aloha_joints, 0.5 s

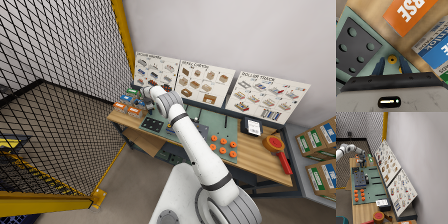R joints -56 70 55 1 55 93, 453 595 819, -1 0 -100, 60 80 0, 41. Torso joints 549. Base. Camera -9 185 1573, 55 28 -79, 46 -89 0
[-0.985, 1.214, 0.966, 0.009, 0.962, 1.619, 0.37, 0.549, 0.000, 0.000, 0.000]

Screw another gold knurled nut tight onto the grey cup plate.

[-0.984, 1.238, 0.949, 0.009, 0.956, 1.619, 0.01, 0.549, 0.000, 0.000, 0.000]
